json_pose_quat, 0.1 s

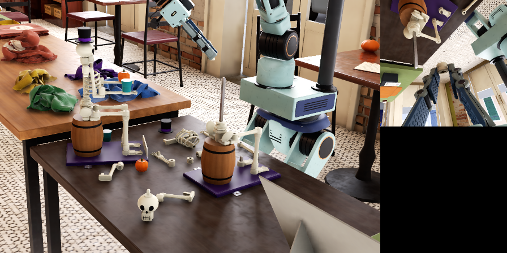R 402 85 391, -51 46 -73, -67 -74 0, 20. Base. Camera 1371 1296 741, -56 -75 -36, -81 59 4
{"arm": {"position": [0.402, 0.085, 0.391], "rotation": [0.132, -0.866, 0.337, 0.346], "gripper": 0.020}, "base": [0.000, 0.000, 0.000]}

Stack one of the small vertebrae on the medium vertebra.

{"arm": {"position": [0.427, 0.127, 0.383], "rotation": [0.124, -0.876, 0.305, 0.352], "gripper": 0.000}}
